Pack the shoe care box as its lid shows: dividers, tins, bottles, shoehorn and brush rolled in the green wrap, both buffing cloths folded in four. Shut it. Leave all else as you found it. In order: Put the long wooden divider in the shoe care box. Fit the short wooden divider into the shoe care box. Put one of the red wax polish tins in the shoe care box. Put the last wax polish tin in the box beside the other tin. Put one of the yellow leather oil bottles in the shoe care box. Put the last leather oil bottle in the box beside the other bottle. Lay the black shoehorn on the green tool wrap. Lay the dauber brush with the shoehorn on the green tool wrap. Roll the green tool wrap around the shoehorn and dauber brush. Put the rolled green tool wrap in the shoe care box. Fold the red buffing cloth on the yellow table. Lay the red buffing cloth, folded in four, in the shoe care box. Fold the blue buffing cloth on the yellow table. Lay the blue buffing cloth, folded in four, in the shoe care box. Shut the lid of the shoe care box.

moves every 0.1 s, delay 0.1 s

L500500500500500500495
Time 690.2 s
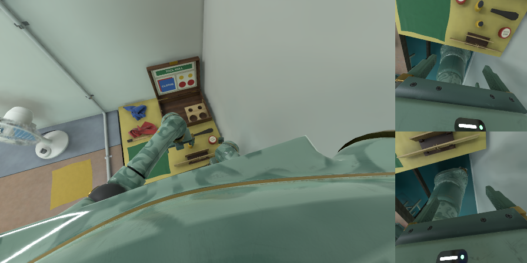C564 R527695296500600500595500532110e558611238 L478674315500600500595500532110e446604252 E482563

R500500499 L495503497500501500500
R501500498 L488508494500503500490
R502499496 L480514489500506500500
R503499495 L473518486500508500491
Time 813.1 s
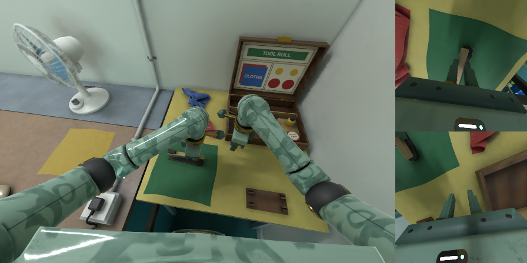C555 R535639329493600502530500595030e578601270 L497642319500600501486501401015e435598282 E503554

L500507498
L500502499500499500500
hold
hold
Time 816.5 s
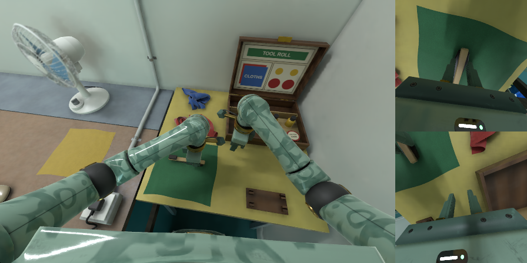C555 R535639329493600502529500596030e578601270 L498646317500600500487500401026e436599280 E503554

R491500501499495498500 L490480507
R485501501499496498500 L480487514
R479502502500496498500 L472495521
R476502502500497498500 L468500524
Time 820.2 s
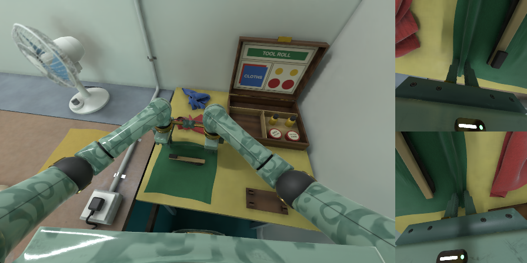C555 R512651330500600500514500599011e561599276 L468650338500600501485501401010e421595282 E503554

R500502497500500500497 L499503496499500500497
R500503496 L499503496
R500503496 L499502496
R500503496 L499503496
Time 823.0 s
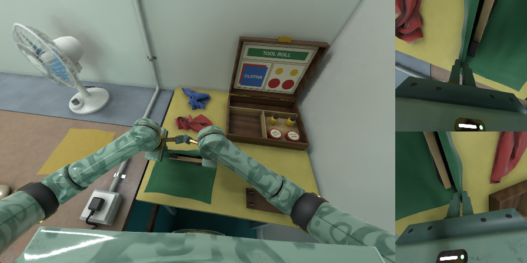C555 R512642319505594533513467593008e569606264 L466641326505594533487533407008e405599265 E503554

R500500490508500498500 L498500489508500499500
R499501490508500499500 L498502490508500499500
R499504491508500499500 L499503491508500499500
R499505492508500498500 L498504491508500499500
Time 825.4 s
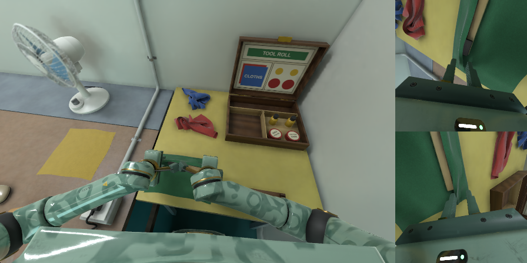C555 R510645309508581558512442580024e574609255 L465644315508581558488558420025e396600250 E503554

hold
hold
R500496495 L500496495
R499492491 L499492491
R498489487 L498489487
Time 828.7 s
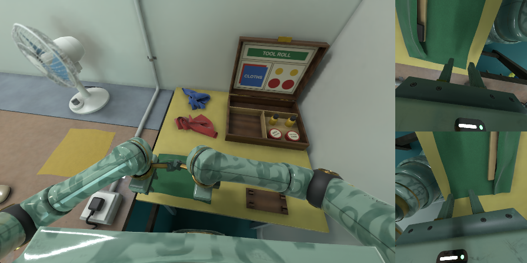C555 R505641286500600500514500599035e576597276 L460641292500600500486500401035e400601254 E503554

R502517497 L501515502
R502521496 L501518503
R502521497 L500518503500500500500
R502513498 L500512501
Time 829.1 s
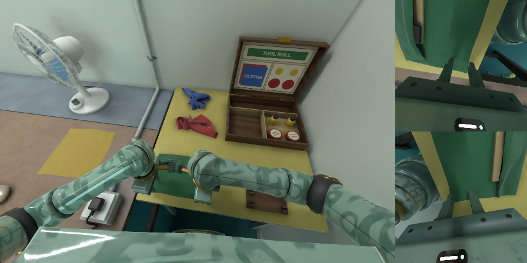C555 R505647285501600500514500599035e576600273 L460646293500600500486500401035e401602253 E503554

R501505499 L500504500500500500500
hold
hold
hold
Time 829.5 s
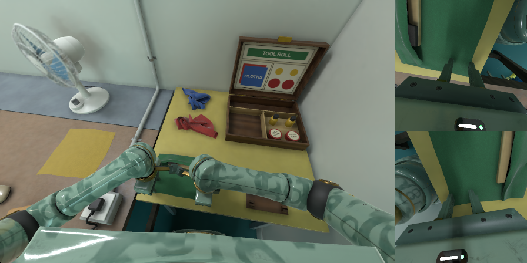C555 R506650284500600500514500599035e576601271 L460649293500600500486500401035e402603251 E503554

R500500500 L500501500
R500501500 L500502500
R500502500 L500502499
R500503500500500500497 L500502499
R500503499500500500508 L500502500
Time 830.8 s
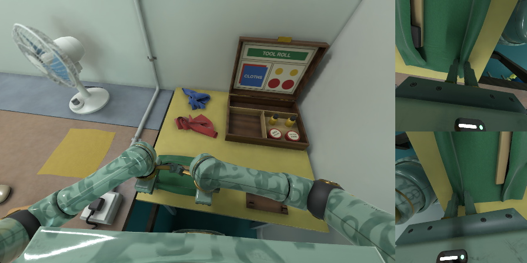C555 R506651286500600500514500599009e577601271 L461650294500600500486500401010e402603252 E503554

R501502504501501500497 L500502503500500500497
R501503503 L500502503
R501502503 L500502503
R502502504500500499500 L500502503
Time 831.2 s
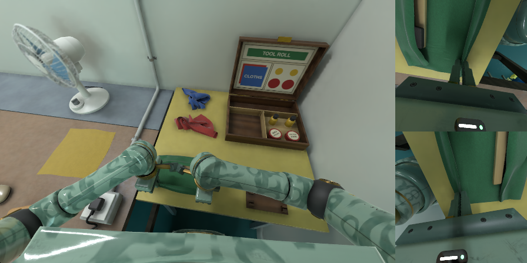C555 R506651287499600500514500599004e577601271 L461650295500600500486500401007e402603253 E503554

L500502504
R501503503
R501502502
hold
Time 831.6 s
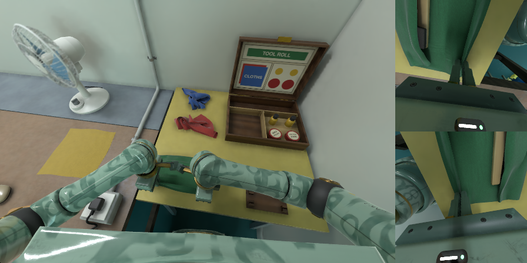C555 R506651287500600500514500599004e576601272 L461650296500600500486500401007e403603253 E503554

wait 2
R501499502 L500499501
R501495503 L500495503
R501490504500500500495 L501490504
R501487504 L501486504
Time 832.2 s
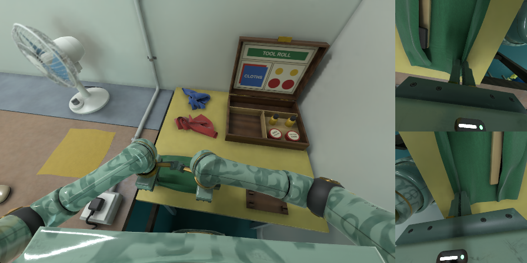C555 R506650288500600500514500599003e577600272 L461649296500600500486500401007e403603254 E503554

R501487505 L501486505
R501487506 L501487507
R501488507 L501488509
R501489508 L501488510
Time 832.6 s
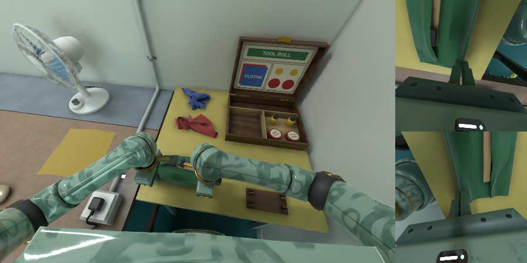C555 R507644290500600500514500599002e577598275 L461643299500600500486500401007e402601258 E503554

R501489509 L502489510
R502489510 L502489510
R502490511 L502490511
R502491511 L501492512
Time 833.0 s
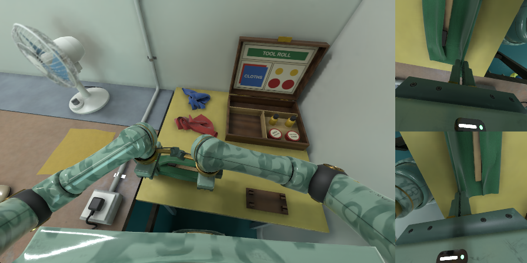C555 R507640294500600500514500599002e577595279 L462639303500600500486500401007e403599263 E503554

R502494512 L501494512e506499509
R502496513 L502496513e508500508
R502498514 L503498513e508499508
R502498515 L502498514e507498508
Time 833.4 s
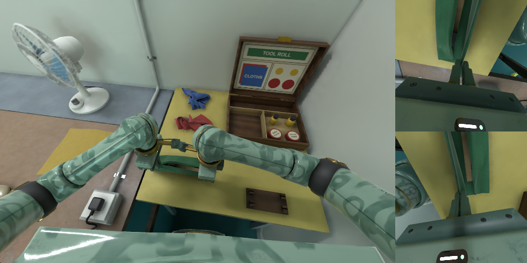C555 R508637299500600500514500599002e577592281 L463636308500600500486500401007e405598267 E503554

R502499515 L502499514e507499508
R503499515 L502499513e508500507
R503500514 L502501513
R503502514 L502502513
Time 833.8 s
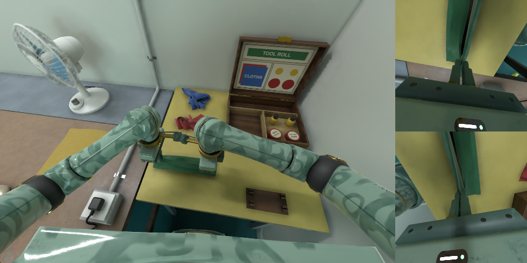C555 R509637306500600500514500599002e577591283 L464636314500600499486499401007e408598271 E503554

R502504514 L502503512
R502504514 L501504512
R502505513e496503498 L502505512
R502505513 L502506512
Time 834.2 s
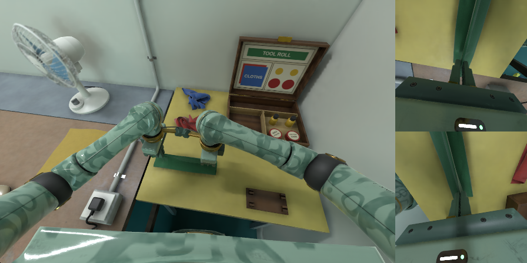C555 R509638312500600500514500599002e576591283 L464637320500600499486499401007e411598273 E503554

R502506513 L502506512
R502506513 L502506511
R502507512 L501507511501500501500
R502508512 L501508510
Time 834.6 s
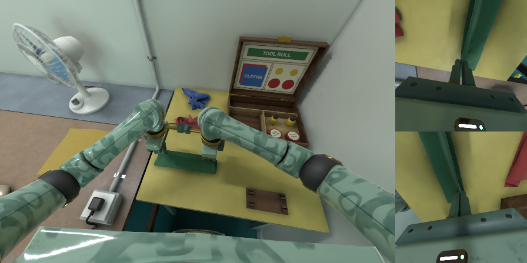C555 R510641318500600500514500599002e574591283 L465640325500600499486499401007e415598274 E503554

R502506509 L501506508
R501504506 L501504506
R501502503
hold
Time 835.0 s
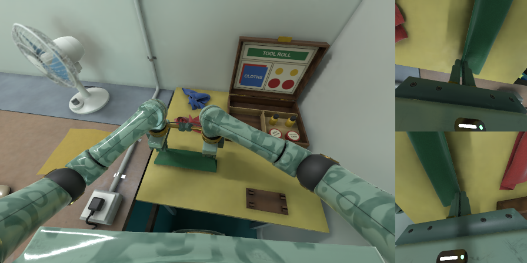C555 R511644322500600500514500599002e572591283 L465643329499600500486499401007e417599275 E503554

hold
hold
hold
R501502503 L500502503
R501504506 L501505506
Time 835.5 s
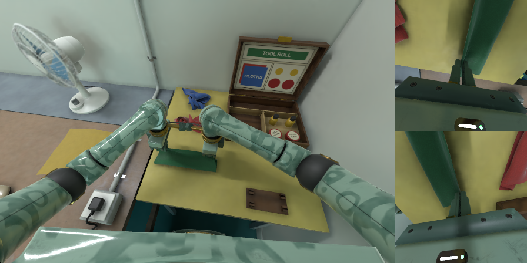C555 R511644322500600500514500599002e572591283 L465643329499600500486500401007e417599275 E503554

R501505508 L501506508
R501505508 L501505508
R501505506 L501505506
R501505504 L501505504e506502499
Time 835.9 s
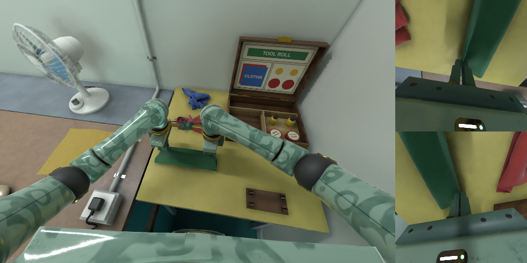C555 R511646325500600500514500599002e571591284 L466645332499600500486500401007e420599277 E503554

R501505503 L501505503
R501505503501500500510 L500505503500500500505
R501503504500500500507 L500503504
R501501505500500500505 L501501505500500500509
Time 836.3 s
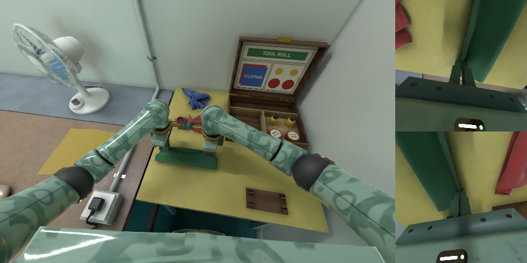C555 R512649327500600500514500599011e570592284 L466648334499600499486499401007e422599277 E503554

R501499505 L501499505
R501499505500500500508 L501499505500500500517
R500500505 L501499505
R500500504 L501500505
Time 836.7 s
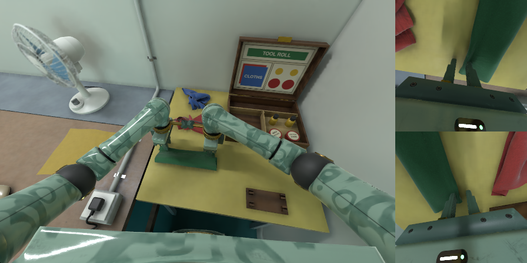C555 R512649329500600500514500599024e569591284 L466648336499600499486499401024e423598278 E503554

R500499503
R500499501
hold
hold
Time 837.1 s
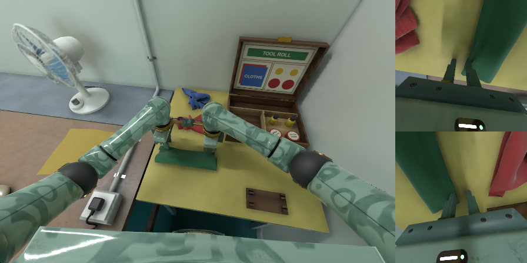C555 R512649331500600500514500599024e568590285 L467648337499600499486499401024e424598279 E503554

hold
R501493501 L500493502
R501486503 L500485504500500500503
R500479506 L500478506
R497477505500500500521 L499476508500499500504
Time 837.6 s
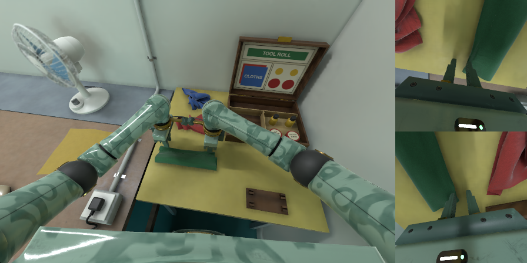C555 R512646331500600500514500599024e569589286 L467645338499600499486499401025e424597280 E503554

R488482498 L491476511501495500500
R478489490500500500525 L483478514501490500503
R470495484 L478480516500487499500
R466497481500500500515 L476482517500486499500
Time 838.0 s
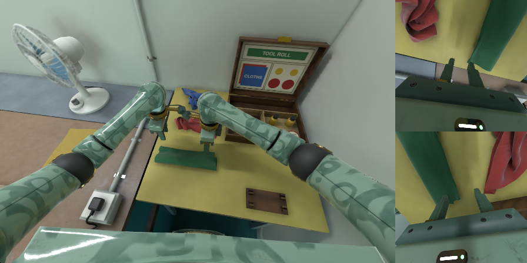C555 R507639331500600500514500599067e566587288 L463635343500600500493500400032e421593284 E503554

R466500482 L474485515500488500500
R468502483500500500503 L475487512500490500500
R475503487 L480493507
R484503492 L486497503500498500503e496500498
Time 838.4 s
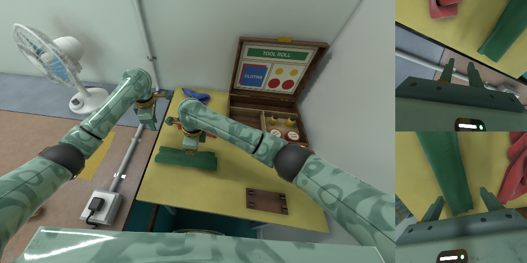C555 R493639323500600500514500599085e557587288 L452629349501600500511500401032e417588287 E503554

R493502496 L493499501e499502498
L498500500
hold
hold
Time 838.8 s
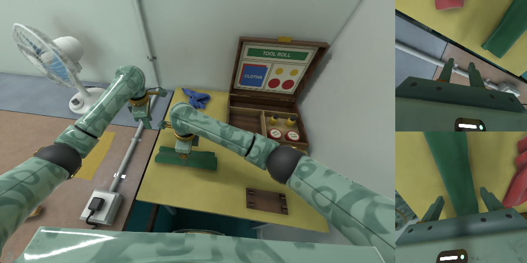C555 R489640321500600500514500599085e553588287 L448628350501600500513500401035e415588286 E503554

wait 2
R500502496500500500491
R499504493500500500476
R499507490
R500509489500499500497
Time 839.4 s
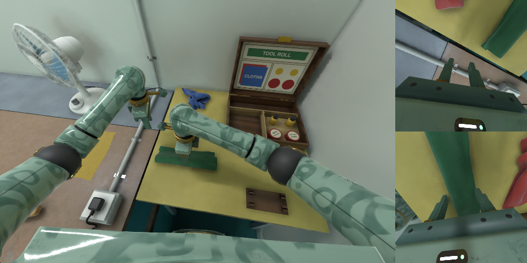C555 R489641319500600500514500599061e554588287 L448628350501600500513500401035e415588286 E503554

R500511491
R500512495
R500510498
R500507499
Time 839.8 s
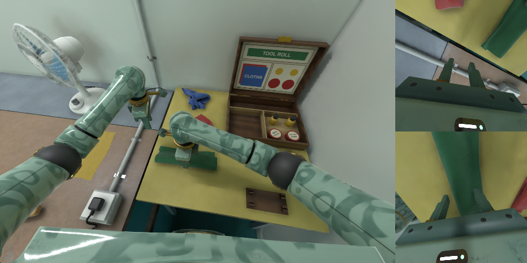C555 R489645316500600500513500599058e554591285 L449628350501600500513500401035e415588286 E503554

R500504499
hold
hold
hold
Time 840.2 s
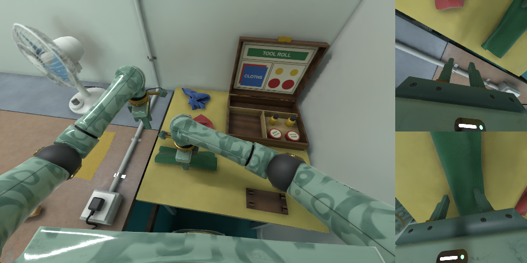C555 R489647316500600500513500599058e554592284 L449628350501600500513500401035e415588286 E503554

hold
R500500500
R500501500
R500502500
hold
R500501499
R500502499
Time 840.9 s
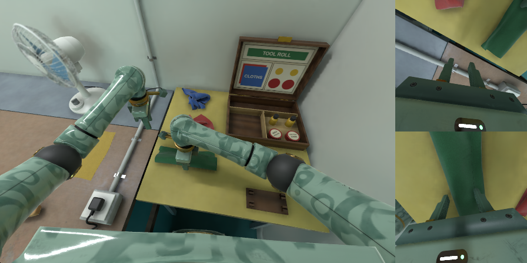C555 R489648316500600500513500599058e554592284 L449628350501600500513500401035e416588286 E503554

hold
R500500500
hold
hold
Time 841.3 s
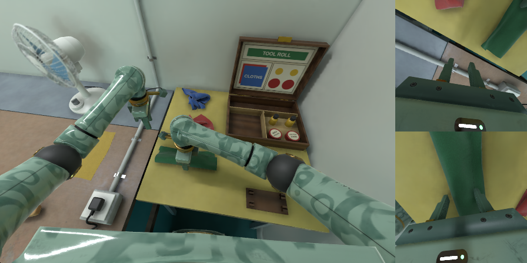C555 R489648316500600500513500599058e554592284 L449628350501600500513500401035e415588286 E503554

hold
hold
hold
R500500499500500500504
R501500500
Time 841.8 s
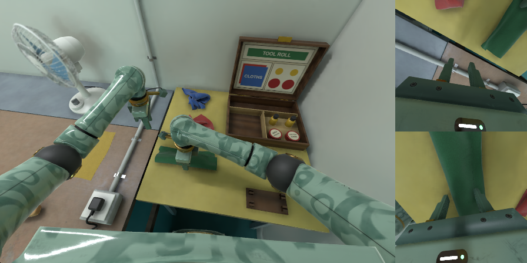C555 R489648316500600500513500599058e554592284 L449628350501600500513500401035e415588286 E503554

R501500501500500501507
R501500502
R500501502
R500501502
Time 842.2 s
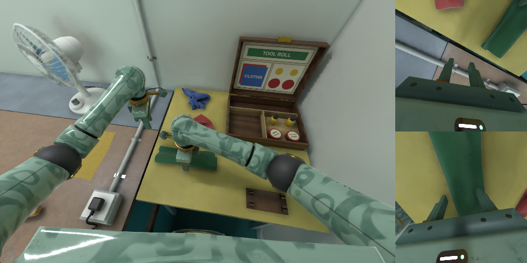C555 R489649316499600500513500599067e554592284 L449628350501600500513500401035e415588286 E503554

R500501501
R500501500
R500502499
hold
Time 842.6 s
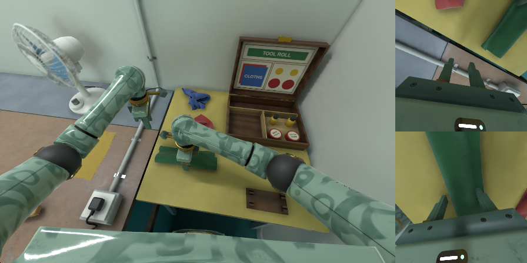C555 R489649317499600500513500599067e554592284 L449628350501600500513500401035e415588286 E503554

R500501499
R500501500
R500502500
hold
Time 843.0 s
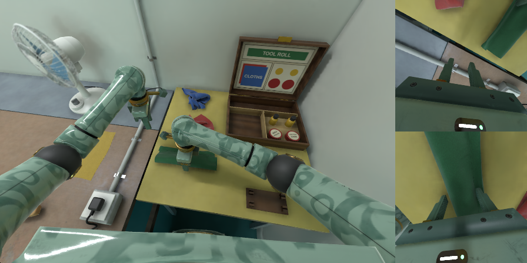C555 R489650317499600500513500599067e554592283 L449628350501600500513500401035e415588286 E503554

R500501499
hold
hold
R501501500499500499494
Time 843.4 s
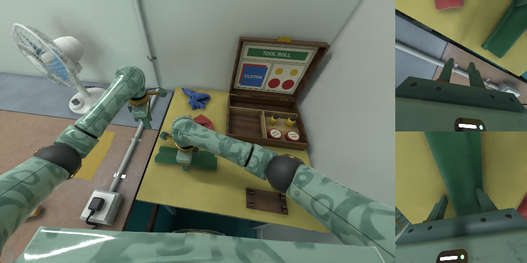C555 R489650317499600500513500599067e554592283 L449628350501600500513500401035e416588286 E503554

R501501501
R500501502500500500495
R501500503
R501500503500500500494
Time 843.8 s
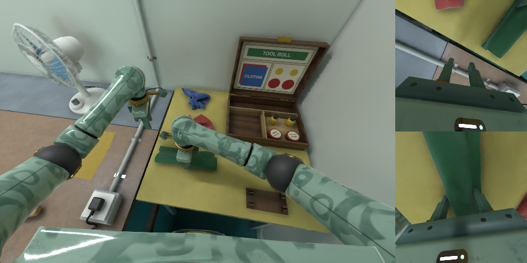C555 R489651318500600500513500599056e553592284 L449628350501600500513500401035e416588286 E503554

R501500503
R500500503500500500494
R500500503
R501500503500500500494
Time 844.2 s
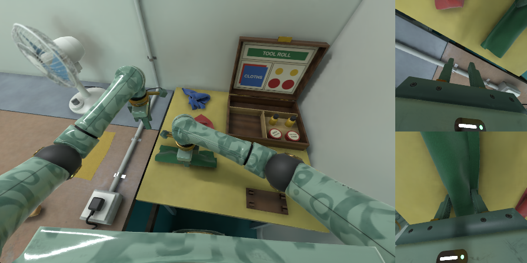C555 R489651319500600500513500599044e553591284 L449628350501600500513500401035e416588286 E503554

R501500503
R501500503500500500494
R501500503
R500500502500500500494
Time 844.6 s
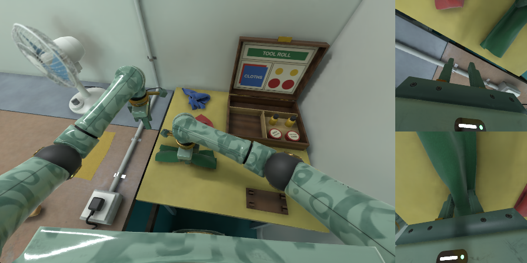C555 R490651320500600500513500599033e552591284 L449628350501600500513500401035e415588286 E503554

R500500501
hold
hold
R500496500500500500494
R500491500
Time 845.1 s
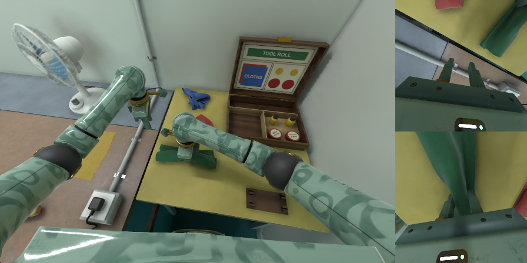C555 R490651321500600500513500599031e552591285 L449628350501600500513500401035e415588286 E503554

R500486499
R500483498
R500482499
R500482499
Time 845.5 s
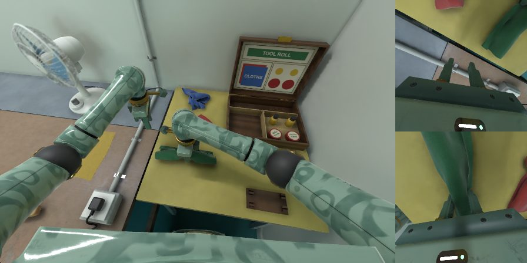C555 R490646321500600501513499599031e553590286 L449628350501600500513500401035e415588286 E503554

R500482498499500500500
R499483498
R499486499
R500490499
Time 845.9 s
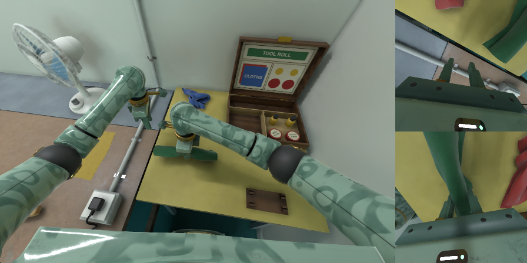C555 R490638320500600500513500599031e554587288 L449628350501600500513500401035e415588286 E503554

hold
hold
hold
R500499500500500500504
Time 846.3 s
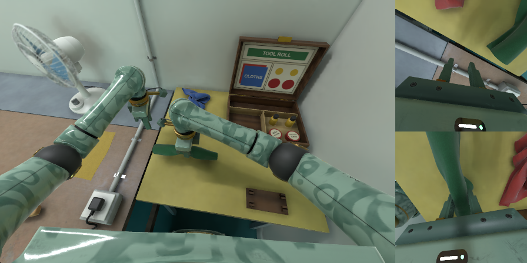C555 R490636320500600500513500599030e554586288 L449628350501600500513500401035e415588286 E503554

hold
hold
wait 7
R504489502
R509478505
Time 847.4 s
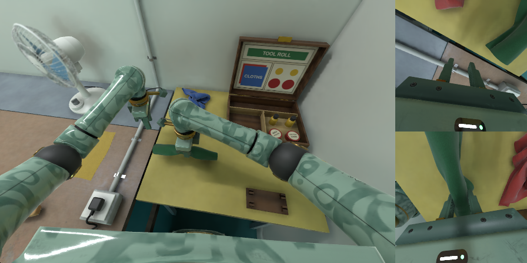C555 R490636320500600500513500599030e554586289 L449628350501600500513500401035e416588286 E503554

R512473507
R511475507500500500500
R506484504
R502494501
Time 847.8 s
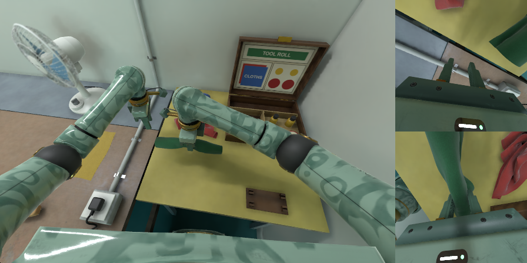C555 R494626323500600500513500599030e559582292 L448628350501600500513500401035e415588286 E503554

hold
hold
hold
B501500500
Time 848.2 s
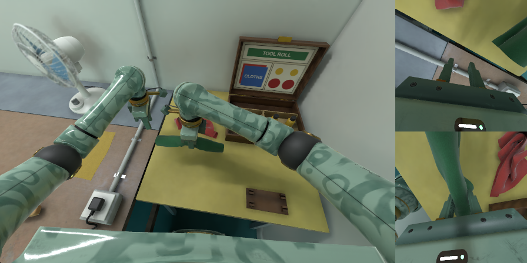C555 R494625323500600500513500599030e559581293 L449628350501600500513500401035e416588286 E503554

B503500500
B505500500
B506500500
B507499500
